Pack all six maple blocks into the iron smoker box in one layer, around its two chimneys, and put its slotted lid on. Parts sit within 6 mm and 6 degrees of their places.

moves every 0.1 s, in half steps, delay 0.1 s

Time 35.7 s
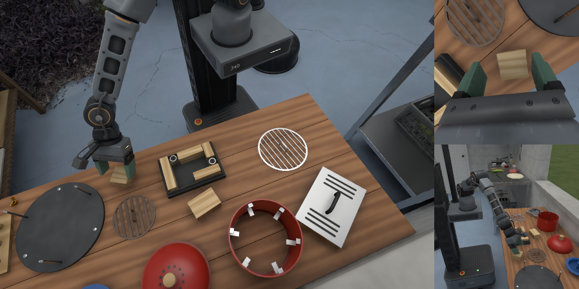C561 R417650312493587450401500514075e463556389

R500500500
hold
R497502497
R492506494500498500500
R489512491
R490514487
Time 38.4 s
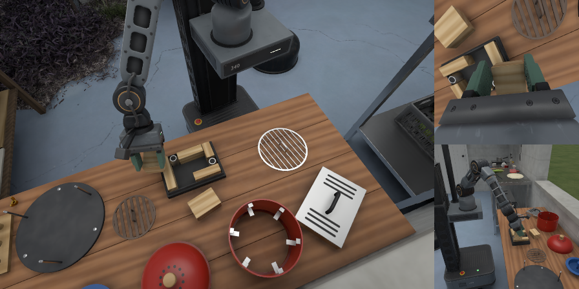C561 R449639312506585448401499486054e476541392

R612508516503474500500
R602512515503474500500
R578514511503480497500
R551512509503488497500
R524508504501494499500
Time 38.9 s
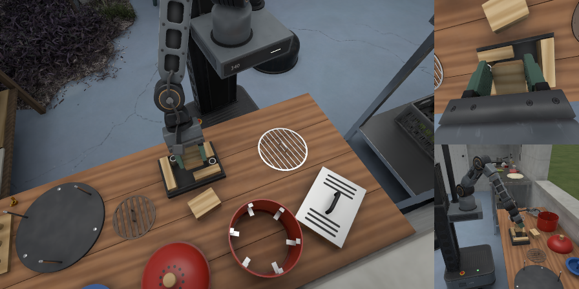C561 R477642316518586453407500464054e488536392

R507502501
hold
hold
R500506500
R500512500
R501516501
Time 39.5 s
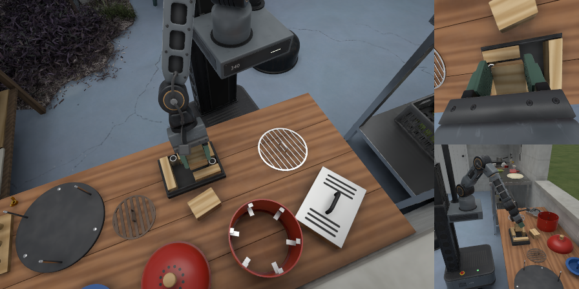C561 R478643316519586453407501464054e487537391

R500518500
R500522500
R500526500
R501528501
R503528503
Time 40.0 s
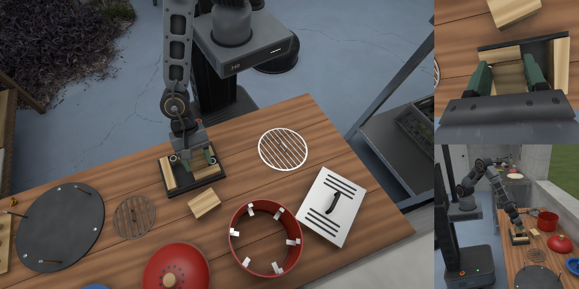C561 R478649316519586453407501464054e486540388

R503526503
R501522501
R500512500501498501500
hold
R500500500500500500500
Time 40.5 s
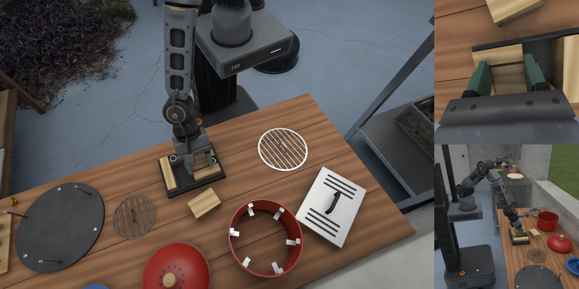C561 R478655316519587454407500463054e486543385

hold
hold
R501500501500500500510
R501500501500500500508
R500498500
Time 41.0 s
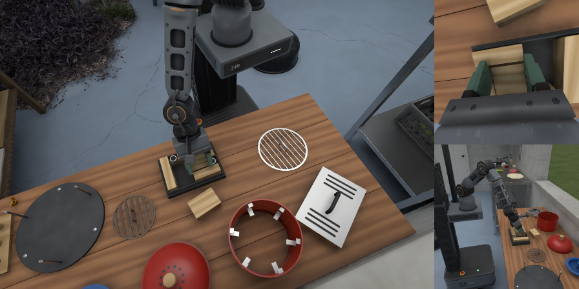C561 R478655316519587454407500463054e486543385

hold
hold
hold
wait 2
R500478497
R501456490497498500500
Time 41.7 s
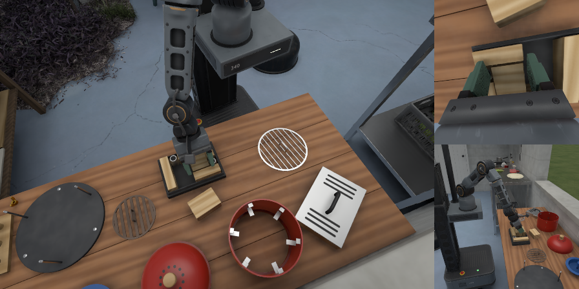C561 R478655316519587454407500463062e486543385

R509454458493490499500
R515466424490482496532
R516490405493480496500
R518512407496480496500
R516522425497484497500
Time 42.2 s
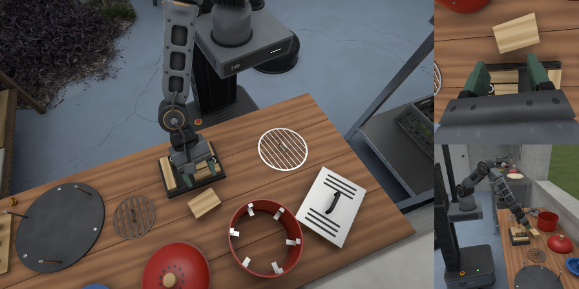C561 R481646300527583452413500451062e487549380

R510520451497490500500
R506512477
R501504493500498500500
hold
hold
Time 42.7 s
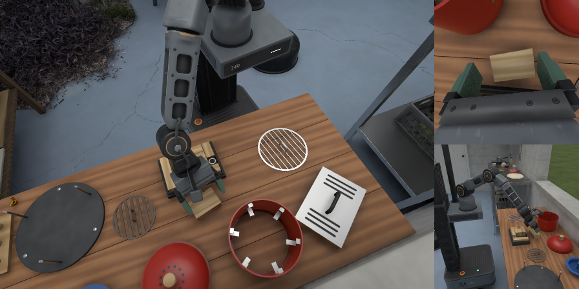C561 R483650290531583453416500445094e487555376

hold
hold
R500510492
R500520483500498500500
R504524482
R504522484
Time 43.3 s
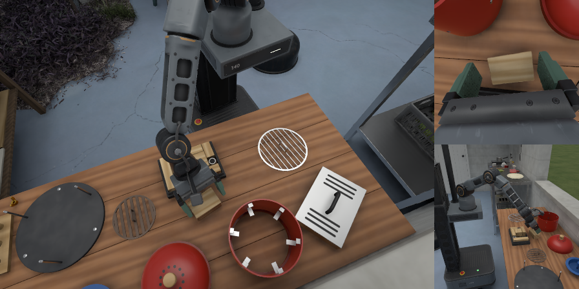C561 R483653288531583454417500445094e487560374

R504518490
R504512493500500500480
R504506496
hold
hold
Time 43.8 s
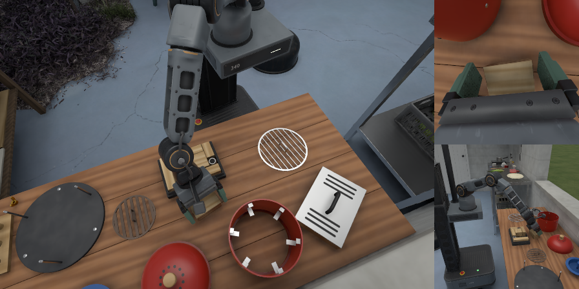C561 R484656286531583454417500445094e487563373

R500500500
hold
hold
hold
hold
R499482499497506500500
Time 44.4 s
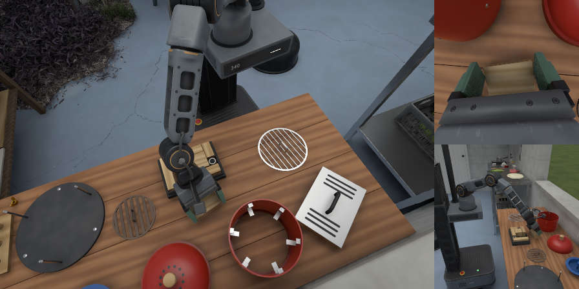C561 R484656286531583454417500445082e487563373

R497462500496516499500
R494450503493530496500
R487450507492546494500
R480454514493556496500
R474460520494560497500
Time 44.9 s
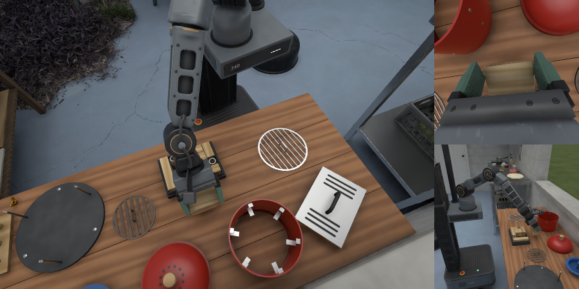C561 R482644287516579440403501476082e490550379

R469470525496562496500
R467478529497564497500
R467484532499564499500
R467490535501562499500
R464496538503562500500
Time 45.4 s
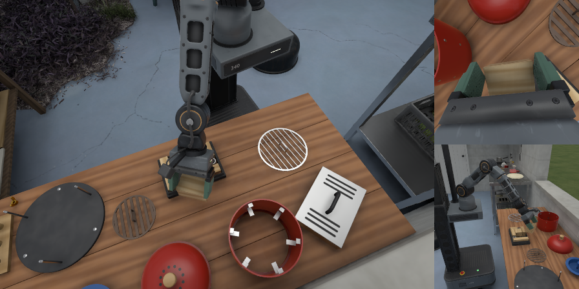C561 R473639294484577438405504530082e494542384

R466500539506562500500
R466502539507562499500
R466504539507562499500
R466508539507560499500
R470510538509554497500
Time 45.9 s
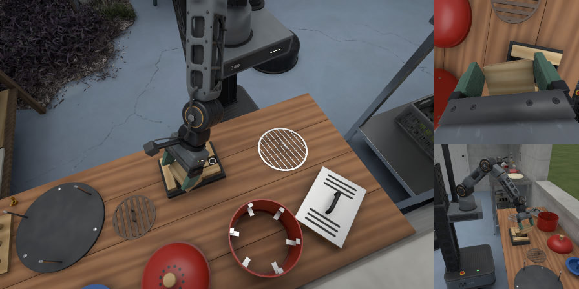C561 R463639307453581464443503582082e497541384

R476512530507540496500
R483512520506526497500
R493508510503514500500
hold
R500498500500500500500
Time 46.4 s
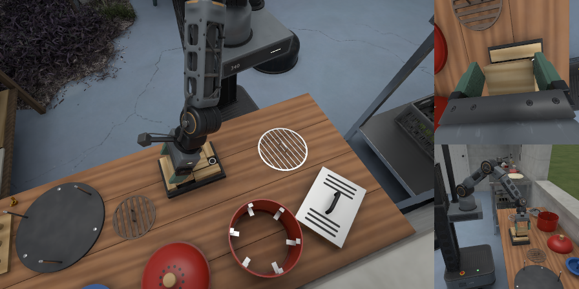C561 R459642311448583479463500593082e496543383

R500498500
R500500500
R500506500
R497512500
R497516500
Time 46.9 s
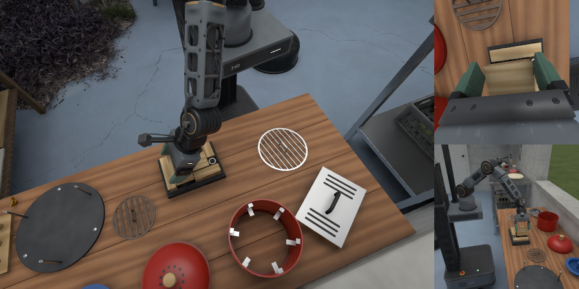C561 R459643312448583479463500593082e496544382

R497518500
R500520500
R501524501
R500528500
R500528500
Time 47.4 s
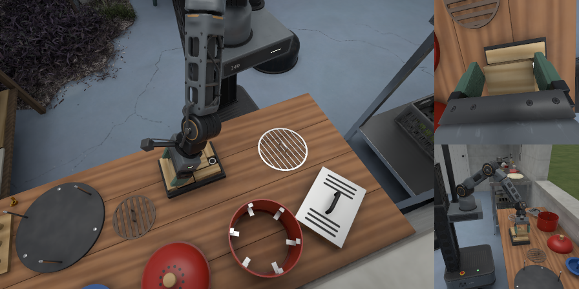C561 R458649312448583479463500593082e495547380

R500526500
R501520501
R501512501
hold
hold
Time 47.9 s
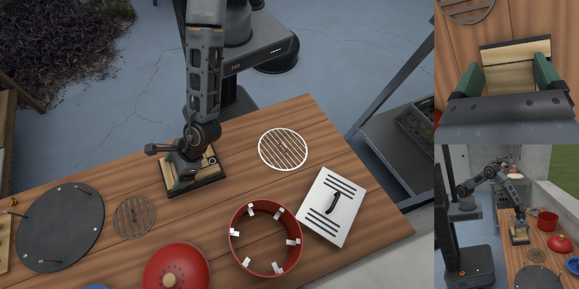C561 R459655312448583479463500593082e495551377

R500500500500500500510
R500500500500500500508
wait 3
R500500500
hold
hold
R503478500
R510456499499498501500
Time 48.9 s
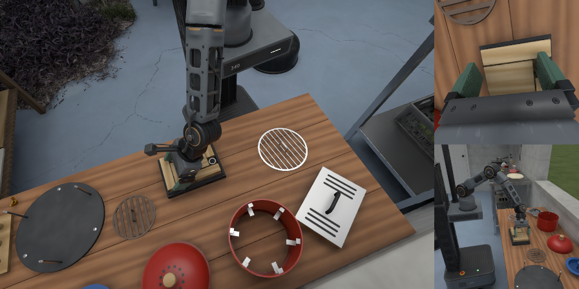C561 R459654311448583479463500593090e495551377

R538446493499492501500
R569450488500488500460
R596460484501484501460
R610472484503482503460
R615480483504480504500
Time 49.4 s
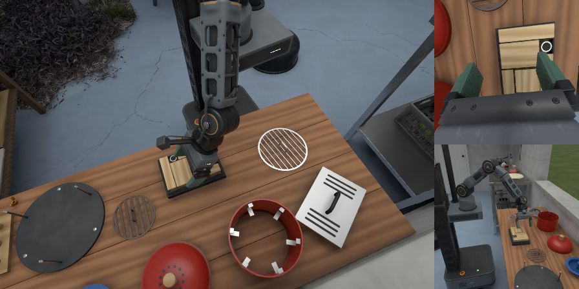C561 R476641309449582474453500589089e506542383

R615484483504480501460
R613488484504482501466
R615492483504482501500
R618496483504482501500
R616496484503484500500
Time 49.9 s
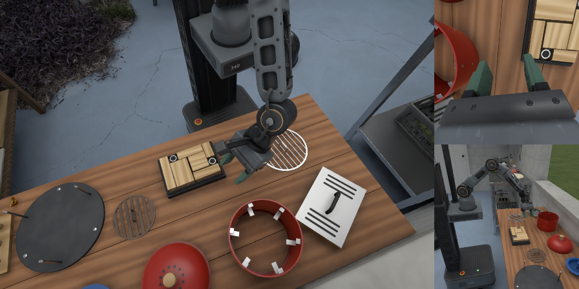C561 R509638304453582468438495579044e521543383

R616498484503484500500
R615500483501484501500
R615504483500486500500
R618506483500486497500
R619508484499486496500
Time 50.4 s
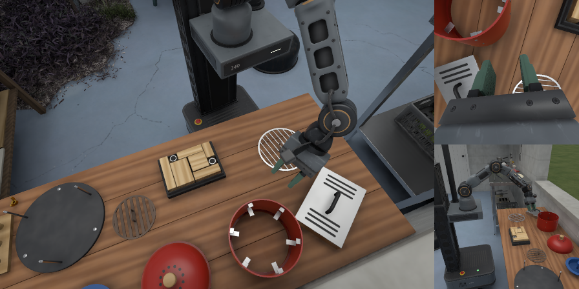C561 R542637299457582463428493569042e535552382

R616510484497486494500
R609514482496486496500
R598518482494488494500
R572520485496492496500
R544520488497496497500
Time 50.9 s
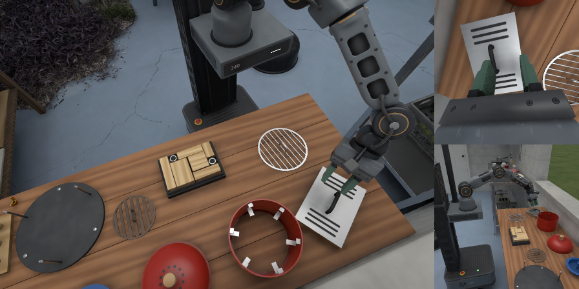C561 R571641295465583456420498560042e547566381

R520512492
R504504496
hold
hold
hold
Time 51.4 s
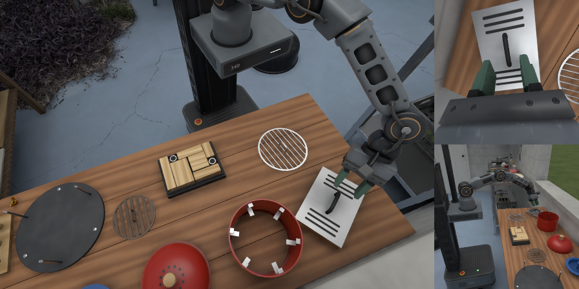C561 R575643294467583455419500559042e549569381

hold
R493506493
R487514484499498499500
R486524480
R487526479
R485534479
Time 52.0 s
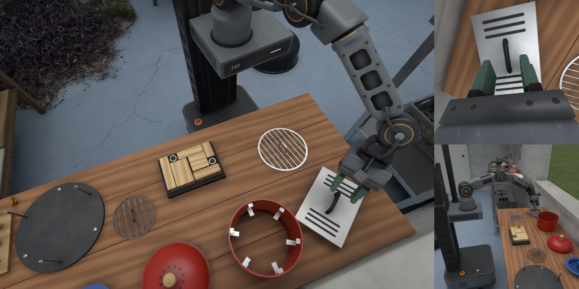C561 R573646291467583454419500558042e548572379

R486534480501500499460
R489526486500500500460
R494516491500500500460
R497508497500500500460
hold
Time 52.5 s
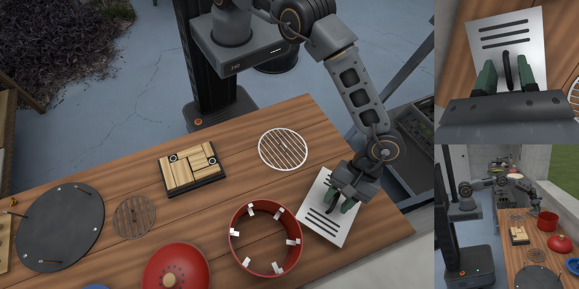C561 R570654286468583455419500558031e546580376

hold
hold
hold
hold
R501476499
